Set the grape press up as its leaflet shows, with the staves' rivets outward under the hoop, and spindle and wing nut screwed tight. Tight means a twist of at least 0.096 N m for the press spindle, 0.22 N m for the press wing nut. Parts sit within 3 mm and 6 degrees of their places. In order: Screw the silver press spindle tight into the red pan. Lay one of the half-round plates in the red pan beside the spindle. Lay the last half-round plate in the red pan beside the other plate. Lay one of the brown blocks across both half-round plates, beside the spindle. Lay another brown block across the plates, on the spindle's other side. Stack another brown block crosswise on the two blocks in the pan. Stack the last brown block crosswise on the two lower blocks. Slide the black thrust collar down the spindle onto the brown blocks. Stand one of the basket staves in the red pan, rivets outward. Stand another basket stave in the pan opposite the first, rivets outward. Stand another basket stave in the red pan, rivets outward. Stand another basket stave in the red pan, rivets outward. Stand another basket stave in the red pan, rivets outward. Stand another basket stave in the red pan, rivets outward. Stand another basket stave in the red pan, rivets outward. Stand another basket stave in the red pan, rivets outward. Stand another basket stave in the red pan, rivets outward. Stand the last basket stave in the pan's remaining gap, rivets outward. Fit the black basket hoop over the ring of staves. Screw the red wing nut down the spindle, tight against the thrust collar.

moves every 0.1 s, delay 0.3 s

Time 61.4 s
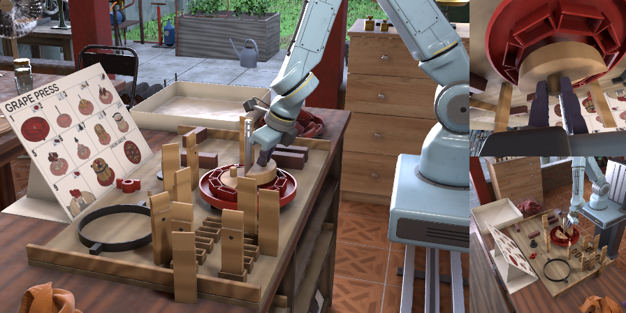C522 R516628556471594519447500415015e566509567

R500515500
R500515500
R500512500
R500507499
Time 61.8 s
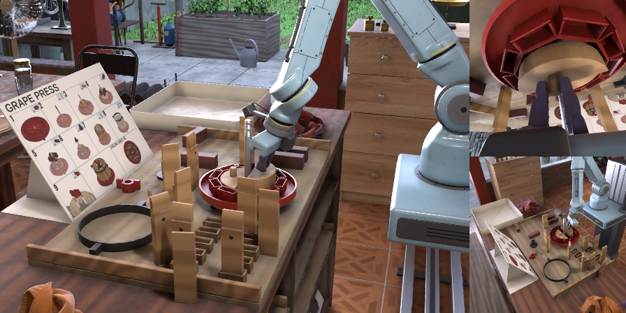C522 R516631556471594519447500415015e562512567

hold
hold
R500501500
R500501500500500500510
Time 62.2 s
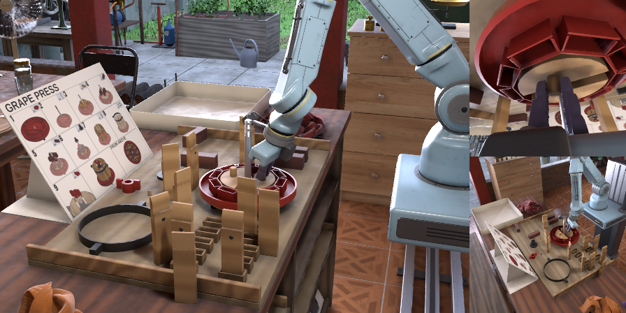C522 R516637556471594519447501415015e558515568

R500501500500500500508
hold
hold
hold
R500500500
